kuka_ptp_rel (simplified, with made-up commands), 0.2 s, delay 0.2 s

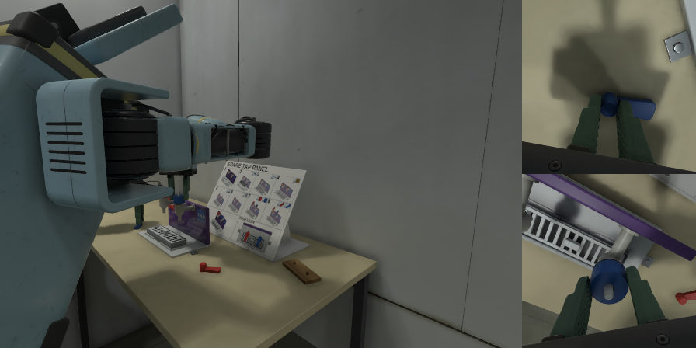R joints 120 18 -87 98 91 -93 65, 477 -28 171, 1 0 -100, 27 -96 0, 37. L joints 108 39 -93 82 83 -78 -18, 576 250 24, -1 -1 -100, -88 -47 1, 18. Torso joints 377. Base. Camera -263 -608 376, 92 36 -14, 37 -93 1

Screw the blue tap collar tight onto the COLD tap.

R: PTP_REL {A1 0.30, A2 0.08, A3 -0.38, A4 -0.05, A5 0.33, A6 0.52, A7 25.33}
R: GRIP(24.4)
L: GRIP(0.5)
